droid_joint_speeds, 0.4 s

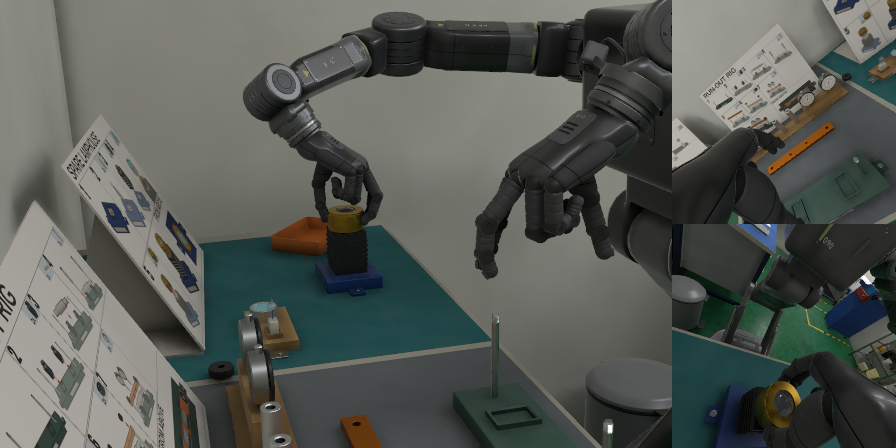R joints 97 19 -106 59 -46 99 60, 484 -114 111, 1 1 -100, -92 38 0, 49, tips 16 15 125, 24 79 126, 6 78 125, -10 41 61, -21 40 55. L joints 22 69 11 116 69 -93 20, 411 431 215, 0 0 -100, -100 0 0, 96, tips 15 12 123, 23 -106 124, 6 -106 125, -10 -40 66, -21 -39 60. Torso joints 301. Base. Camera 746 1104 471, -19 -94 -29, -98 21 -4

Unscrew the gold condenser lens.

[0.09, -0.37, -0.17, 0.05, -0.69, 0.50, -1.66, 0.65, -0.004, -0.001, -0.002, 0.000, 0.000, 0.000, 0.000, 0.000, 0.000, 0.000, 0.000, -0.008, -0.002, -0.001, -0.005, -0.01, -0.01, 0.00, 0.01, -0.01, 0.00, 0.00, 0.00, 0.000, 0.000, 0.000, 0.000, 0.000, 0.000, 0.000, 0.000, 0.000, 0.000, 0.000, 0.000, 0.000, 0.000, 0.000, 0.004, 0.000, 0.000, 0.000]
